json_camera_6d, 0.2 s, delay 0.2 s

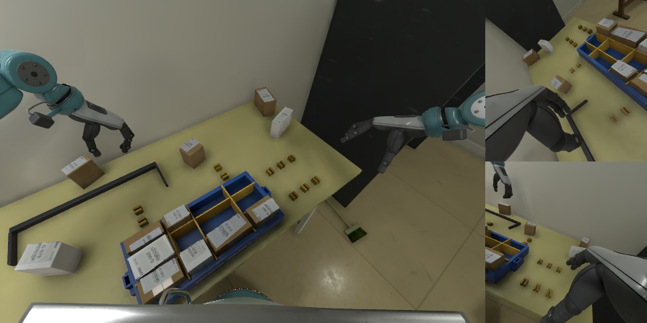R 318 -23 519, -33 72 62, -49 -69 54, 96, tips 15 -13 123, 21 106 124, 4 106 125. L -352 -32 527, -27 75 61, -73 26 -64, 46, tips 15 -16 124, 21 -77 125, 4 -77 125. Base. Head 1 52. Camera 611, 0 -62 -79
{"right": {"position": [0.318, -0.023, 0.519], "rotation": [-0.810, 0.125, -0.574, -0.487, -0.688, 0.538], "gripper": 0.096, "thumb": [0.015, -0.013, 0.123], "index": [0.021, 0.106, 0.124], "middle": [0.004, 0.106, 0.125]}, "left": {"position": [-0.352, -0.032, 0.527], "rotation": [0.632, 0.610, -0.478, -0.728, 0.256, -0.636], "gripper": 0.046, "thumb": [0.015, -0.016, 0.124], "index": [0.021, -0.077, 0.125], "middle": [0.004, -0.077, 0.125]}, "base": [0.000, 0.000, 0.000], "head": [0.017, 0.906]}

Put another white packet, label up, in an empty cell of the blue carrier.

{"right": {"position": [0.318, -0.023, 0.520], "rotation": [-0.809, 0.126, -0.574, -0.489, -0.687, 0.538], "gripper": 0.096, "thumb": [0.015, -0.013, 0.123], "index": [0.021, 0.106, 0.124], "middle": [0.004, 0.106, 0.125]}, "left": {"position": [-0.352, -0.032, 0.527], "rotation": [0.632, 0.610, -0.478, -0.728, 0.256, -0.637], "gripper": 0.046, "thumb": [0.015, -0.016, 0.124], "index": [0.021, -0.077, 0.125], "middle": [0.004, -0.077, 0.125]}, "base": [0.019, -0.051, 0.113], "head": [0.015, 0.907]}
